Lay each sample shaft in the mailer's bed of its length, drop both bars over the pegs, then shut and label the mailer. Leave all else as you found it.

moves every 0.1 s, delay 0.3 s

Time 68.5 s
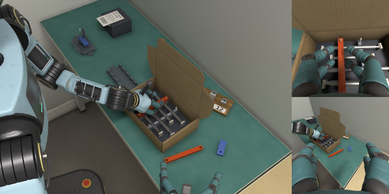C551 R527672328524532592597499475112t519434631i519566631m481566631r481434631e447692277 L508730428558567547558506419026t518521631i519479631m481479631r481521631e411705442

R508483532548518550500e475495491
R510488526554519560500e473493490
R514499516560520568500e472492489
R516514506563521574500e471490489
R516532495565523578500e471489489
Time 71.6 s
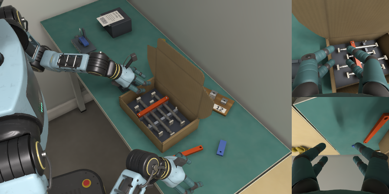C551 R533720352555582517465504593049t519466630i519531631m481531631r481469631e463687279 L492717446570570516538483409026t518521631i519479631m481479631r481521631e385698466

R514509547490499531500 L485497516494507498500
R513515542491499529500
R509521531494500521500
R505524517497500512500
R501520505
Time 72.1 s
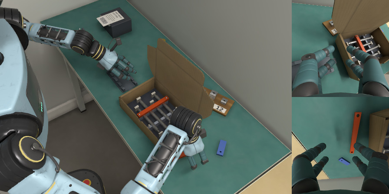C551 R538725372511599503461501592064t519460631i519539631m481539631r481460631e484686313 L482717456574567496523469408026t518521631i519479631m481479631r481521631e368679480

hold
hold
hold
hold
R500500499
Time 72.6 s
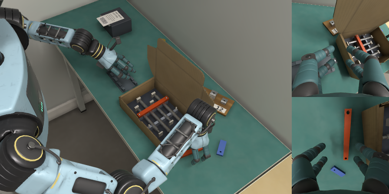C551 R539732377500600500461500592065t519459631i519541631m481541631r481459631e486684321 L482717456574567496523469408026t518521631i519479631m481479631r481521631e367679480

hold
hold
L499499498
R499499498 L499499497
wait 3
R499501499
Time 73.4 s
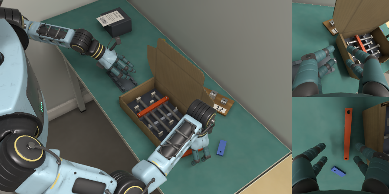C551 R539732376500600501461500592065t519459631i519541631m481541631r481459631e486684321 L482717456574567496523469408026t518521631i519479631m481479631r481521631e367679480

R498506499
R498512498499500500500
R498517498
R498520498
R498520498
R499517498500501500500
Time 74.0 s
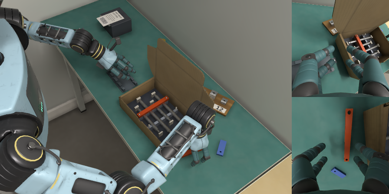C551 R539734376500600500461500592065t519459631i519541631m481541631r481459631e486685321 L482717456574567496523469408026t518521631i519479631m481479631r481521631e367679480

R499511499
hold
hold
Rt500505500i500495500m500495500r500506500
hold
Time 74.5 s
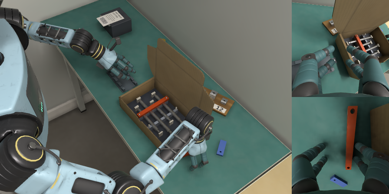C551 R539741376500600499462500593065t519459631i519541631m481541631r481459631e485686322 L482717456574567496523469408026t518521631i519479631m481479631r481521631e367679480

Rt500505500i500495500m500495500
Rt500505500i500495500m500495500r500505500
Rt500505500i500495500m500495500r500505500
Rt500505500i500495500m500495500r500505500
Rt500505500i500495500m500495500r500505500
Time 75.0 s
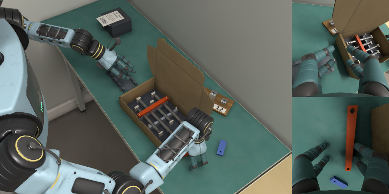C551 R539742376500600500462500593056t519464631i519536631m481536631r481465631e485686322 L482717456574567496523469408026t518521631i519479631m481479631r481521631e367679480

Rt500505500i500495500m500495500r500505500
Rt500504500i500495500m500495500r500505500
Rt500504500i500495500m500495500r500505500
Rt500504500i500495500m500495500r500505500
Rt500504500i500495500m500495500r500505500
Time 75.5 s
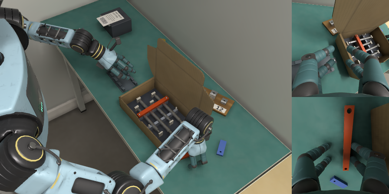C551 R539741376500600500462500593042t519472631i519530631m481530631r481471631e485686322 L482717456574567496523469408026t518521631i519479631m481479631r481521631e367679480

Rt500504500i500495500m500495500r500505500
Rt500504500i500495500m500495500r500504500
Rt500504500i500495500m500496500r500504500
Rt500504500i500495500m500496500r500504500
Rt500504500i500495500m500496500r500504500
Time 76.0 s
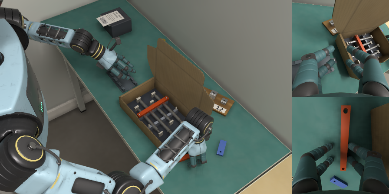C551 R539741376500600500462500593030t519478631i519523631m481523631r481478631e485686322 L482717456574567496523469408026t518521631i519479631m481479631r481521631e367679480

Rt500504500i500495500m500496500r500504500
Rt500504500i500495500m500496500r500504500
Rt500504500i500495500m500496500r500504500
Rt500504500i500495500m500496500r500504500
Rt500499500i500499500m500498500r500504500
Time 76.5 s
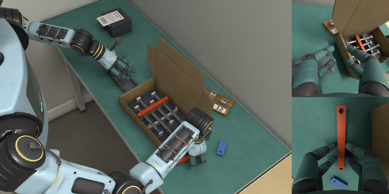C551 R539741376500600500462500593017t519484631i519517631m481517631r481483631e485686322 L482717456574567496523469408026t518521631i519479631m481479631r481521631e367679480

Rt500504498i500491496m500493497r500507497
Rt500510495i500483492m500484493r500515493
Rt500515493i500477489m500478489r500521489
Rt500514494i500479490
hold
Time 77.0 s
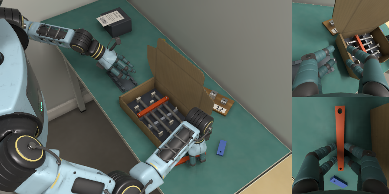C551 R539741376500600500462500593012t519486631i519514631m481515631r481486631e485686322 L482717456574567496523469408026t518521631i519479631m481479631r481521631e367679480

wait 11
R499499499
hold
hold
R499491499
R499481499
R499464499
R497453502500499500500
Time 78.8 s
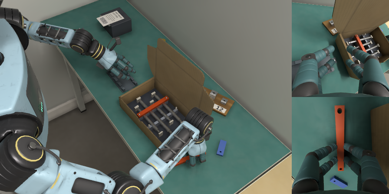C551 R539741376500600500462500593010t519487630i519513630m481514630r481487630e485686322 L482717456574567496523469408026t518521631i519479631m481479631r481521631e367679480

R489451516500496500500
R480458532500493501500
R470473548500491501500
R465485556500489501500
R462494560500489500500
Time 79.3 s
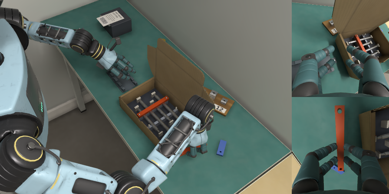C551 R536724380500600500459500591010t519487630i519513630m481514630r481487630e487683323 L482716456574567496523469408026t518521631i519479631m481479631r481521631e367679480

R462497561500488500500
R463499559500489500500
R467500554500489500500
R479506541
R492511526501495500500
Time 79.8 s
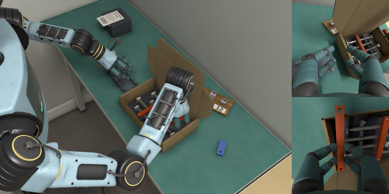C551 R521721404500600499445501584010t519487630i519513630m481514630r481487630e485681339 L482717456574567496523469408026t518521631i519479631m481479631r481521631e368679480

R500510512
Rt500512495
hold
hold
hold
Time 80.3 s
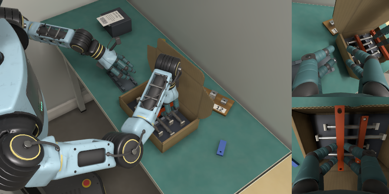C551 R516724416499600499439501579010t519487630i519513630m481514630r481487630e483678348 L482717456574567496523469408026t518521631i519479631m481479631r481521631e368679480

R501504500
R503509502
R505515503501500499500
R505518503
R503518501
R501516500
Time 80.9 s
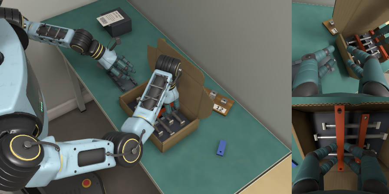C551 R517726417500600499439500579010t519487630i519513630m481514630r481487630e483678349 L482717456574567496523469408026t518521631i519479631m481479631r481521631e368679480

R500513499
R499511499
R499508499
hold
hold
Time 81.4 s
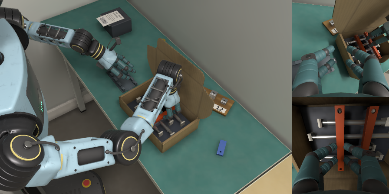C551 R518733417500600500439500579010t519487630i519513630m481514630r481487630e481679350 L482717456574567496523469408026t518521631i519479631m481479631r481521631e368679480

hold
R500499498t500506498i500489496m500489496r500510496
R500498499t500499500i500499500m500501500r500501500
Rt500498500i500502500m500502500r500498500
Rt500496500i500504500m500504500r500496500
Ri500504500m500503500r500496500
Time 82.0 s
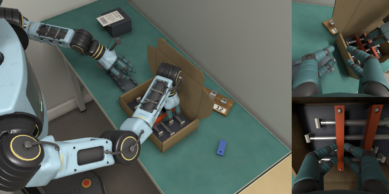C551 R518734418500600500439500579011t519487630i519514631m481514630r481487630e481679350 L482717456574567496523469408026t518521631i519479631m481479631r481521631e368679480

Rt500497500m500503500
Ri500503500r500497500
Rt500498501i500503500m500502500r500497500
Rt500498501m500502500
R499499498t500498501r500498500
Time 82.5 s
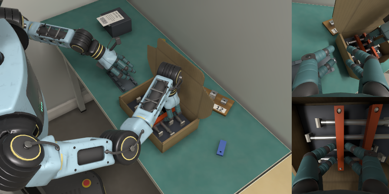C551 R518734418500600500439500579021t519482630i519519631m481519631r481482631e481679350 L482717456574567496523469408026t518521631i519479631m481479631r481521631e368679480

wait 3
R499493499
R499484498
R496470494501502500500
R493461488503504500500t500494500i500506500m500506500r500494500
R494460477507511499500t500485500i500514500m500514500r500486500
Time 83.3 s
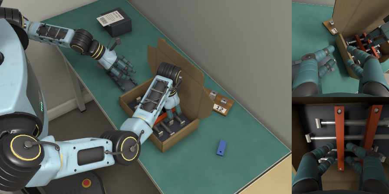C551 R518733417500600500439500579025t519480631i519521631m481521631r481479631e482679350 L482717456574567496523469408026t518521631i519479631m481479631r481521631e368679480

R497466467511518497500
R500474459514523496500t500491500m500510500r500490500
R502479456515526496500
R503482456515527497500
R504483457516527497500e480523458
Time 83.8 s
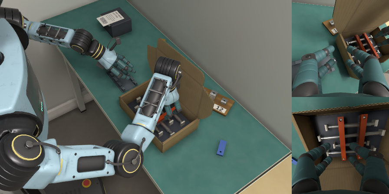C551 R517719410503600509450494586049t519467631i519532631m481532631r481468631e483685337 L482717456574567495523469408026t518521631i519479631m481479631r481521631e368679480

R504483458516527496500i500501500
R504483458516527496500
R504484460515525496500
R503486463513523497500
R502489471510518497500
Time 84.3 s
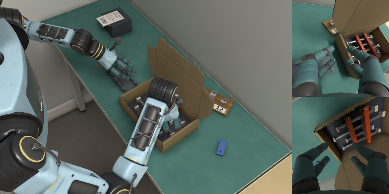C551 R519711394516595528484475595053t519465631i519535631m481535631r481465631e475695318 L482717456574567495523469408026t518521631i519479631m481479631r481521631e367679480

R501492479507513498500
R501495488504508499500
hold
R500499498
hold
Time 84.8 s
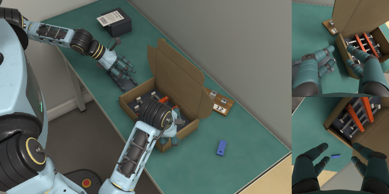C551 R521706381528589537509459591054t519465631i519535631m481535631r481465631e467699309 L482716456574567496523469408026t518521631i519479631m481479631r481521631e368679480

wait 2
B500500501
B500497508
B500491521
B500485536
B500479549
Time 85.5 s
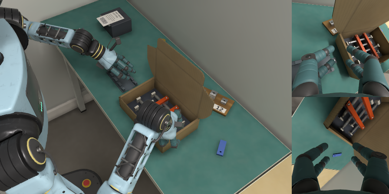C551 R521706381529588537511459590054t519465631i519535631m481535631r481465631e468699309 L482717456574567496523469408026t518521631i519479631m481479631r481521631e367679480

B500475560
B500471568
B501470573
B501469575
B501470573
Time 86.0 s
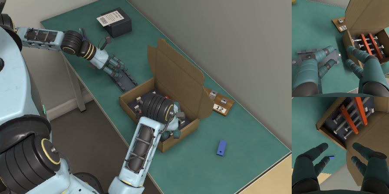C551 R521706392523588541496459591054t519465631i519535631m481535631r481465631e482699313 L470716459574567508538469413026t518521631i519479631m481479631r481521631e351679462

B501472567
B501476558
B500481546
B500486533
B500492518
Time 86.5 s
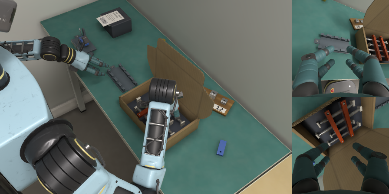C551 R518706409511588545473459587054t519465631i519535631m481535631r481465631e500699322 L451716461569567527559469426026t518521631i519479631m481479631r481521631e336679433

hold
hold
hold
hold
hold
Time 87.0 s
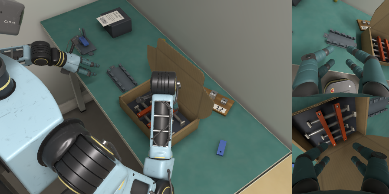C551 R516706414507588546466459584054t519465631i519535631m481535631r481465631e504699325 L445716460567567533565469431026t518521631i519479631m481479631r481521631e333679426

hold
R504497495502503500500 L504495498502502501500t500512500i500488500m500489500r500511500
R508493490504506501500 L510489498505505502500t500514500i500486500m500486500r500514500
R516487480507511502500 L520479497511509504500
R524482472510517503500 L530471496515514505500
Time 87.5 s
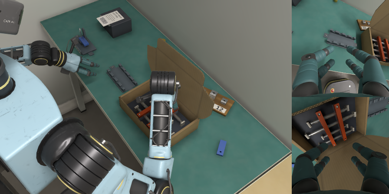C551 R516706414507588546466459584054t519465631i519535631m481535631r481465631e504699325 L445716460567567532565469431026t518521631i519479631m481479631r481521631e334679426

R532477463513522503500 L539462495520518507500
R538473458515526504500 L545456495522521508500
R541471456516528504500e483506472 L548453495524522509500
R543471456517529504500e481507479 L549452495524523509500
R546474459517529504500e481507487 L548453496525523509500
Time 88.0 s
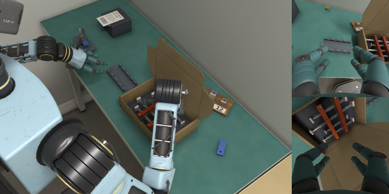C551 R525699405515582555485447584054t519465631i519535631m481535631r481465631e502700314 L455706460568566533554487417053t518535631i519466631m481465631r481535631e345683436

R551477465517529504500 L547454496525523508500
R557485478515527504500 L546457496525523508500
R560494493514524503500 L545460497524523508500
R559504508511519502500 L543463498524523509500
R554510519509514501500 L542465498524523509500
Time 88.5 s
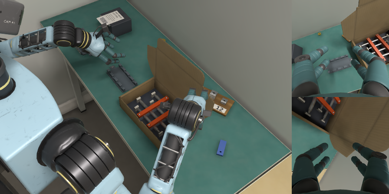C551 R545688389534570563521429567054t519465631i519535631m481535631r481465631e495703309 L476688459570563534523525406053t518535631i519465631m481465631r481535631e370683448

R543511521506509500500 L541467499525523508500
R530509517504506499500 L540470499525523508500
R516505510 L538473500525523508500
L537475500525522508500
L536476501525523507500
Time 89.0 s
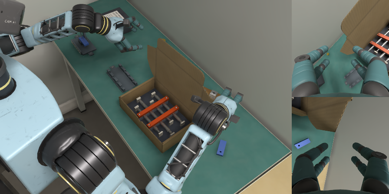C551 R567690393546563563537422551054t519465631i519535631m481535631r481465631e499702317 L494673458572561532488557419053t518535631i519465631m481465631r481535631e390673455

L536478502524523507500
L535479503524522508500
L533480503522520507500
R499499500 L526484502518517506500
L518488501513512504500
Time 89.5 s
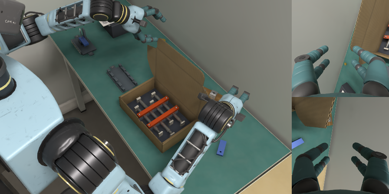C551 R570691395548561563537421549054t519465631i519535631m481535631r481465631e499702317 L510663459575559530458577453053t518535631i519465631m481465631r481535631e403662457

L510493500508507502500
hold
hold
hold
hold
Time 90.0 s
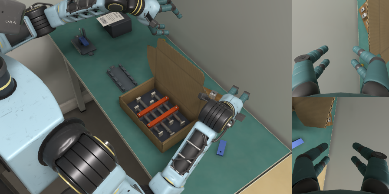C551 R570691395548561563537421549054t519465631i519535631m481535631r481465631e499702317 L520658460576559528444581480053t518535631i519465631m481465631r481535631e409656456

hold
hold
R498499500 L497500501
hold
hold
R498499500
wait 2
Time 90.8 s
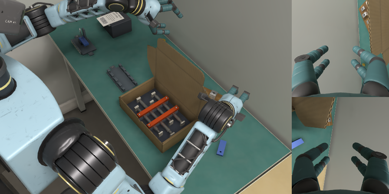C551 R570691395548561563537421549054t519465631i519535631m481535631r481465631e499702318 L520658460576559528445581480053t518535631i519465631m481465631r481535631e409656456

L499505500e497500501
L498511499500501499500
L494515496
L488515493
L483512488499500500500
L478508484
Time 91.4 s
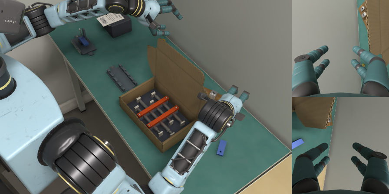C551 R570691395548561563537421549054t519465631i519535631m481535631r481465631e499702317 L520661460576558528445581480053t518535631i519465631m481465631r481535631e407657456

L476508482
L476510482
L478514484t500505501
L480518485t500507501
L484524488t500511501
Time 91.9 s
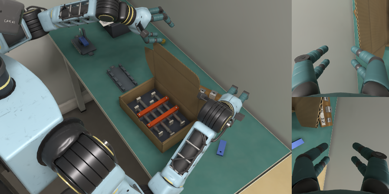C551 R570691395548561563537421549054t519465631i519535631m481535631r481465631e499701318 L511664454577558527445581480048t518530631i519465631m481465631r481535631e401661458

L489530491t500514501
L495536495t501519502
L501541499t501525503
L507540503t501529503
L506528504t500519500
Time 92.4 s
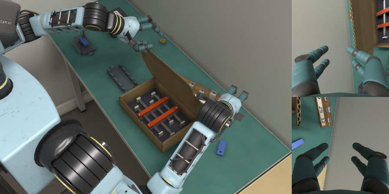C551 R569690395548561563537421549054t519465631i519535631m481535631r481465631e499701318 L503670448577559526445581479038t518520628i519465631m481465631r481535631e395665458

L502519502e498505498
L502513502e499502499
L502504503
L502492503t500508500
L504476504t500503500
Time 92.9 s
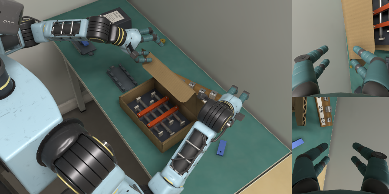C551 R570691395548561563537421549054t519465631i519535631m481535631r481465631e499702318 L505681448576559526445581479060t519542631i519465631m481465631r481535631e393669456

L504464507t499499501
L495463519t499496501
L484472532501499500500t499494500
L471484544500499501500t500494500
L465493549500498501500t500493500
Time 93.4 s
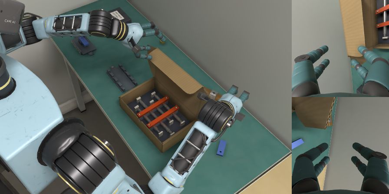C551 R570691395548561563537421549054t519465631i519535631m481535631r481465631e499701318 L507672451576559527445581479064t518545632i519465631m481465631r481535631e395665458

L470507549500498501500t500494500
L482519545500498501500
L498532537500498501500e490505499
L511539529500498501500
L518543523500498501500
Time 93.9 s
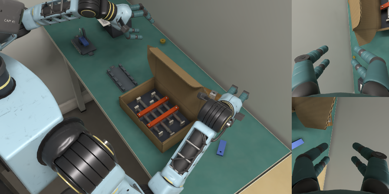C551 R570691395548561563537421549054t519465631i519535631m481535631r481465631e499701317 L496671470575560528444580478055t518536632i519465631m481465631r481535631e382663460

L519542520500498501500
L516535516
L512526511
L507515505
hold
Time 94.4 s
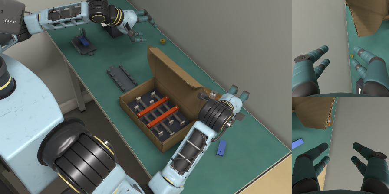C551 R570691396548561563537421549054t519465631i519535631m481535631r481465631e499702318 L502687481573561530443579476054t518536632i519465631m481465631r481535631e386667458

hold
hold
hold
hold
hold
L500499499
